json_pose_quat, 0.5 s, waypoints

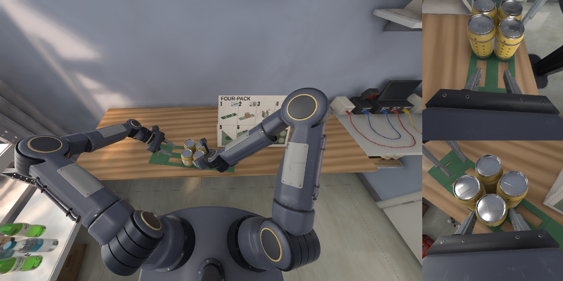R 418 55 70, 49 39 -78, 62 -79 -1, 71. L 479 222 59, -9 -70 -70, -99 12 0, 48. Base. Head 0 53. Camera 48 2 718, 60 0 -80, 0 -100 0
{"right": {"position": [0.418, 0.055, 0.070], "rotation": [0.111, -0.892, -0.307, -0.314], "gripper": 0.071}, "left": {"position": [0.479, 0.222, 0.059], "rotation": [0.288, 0.613, -0.690, 0.255], "gripper": 0.048}, "base": [0.000, 0.000, 0.000], "head": [0.000, 0.923]}

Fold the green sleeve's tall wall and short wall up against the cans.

{"right": {"position": [0.393, 0.020, 0.135], "rotation": [0.132, -0.870, -0.366, -0.304], "gripper": 0.048}, "left": {"position": [0.479, 0.221, 0.059], "rotation": [0.284, 0.613, -0.692, 0.254]}}
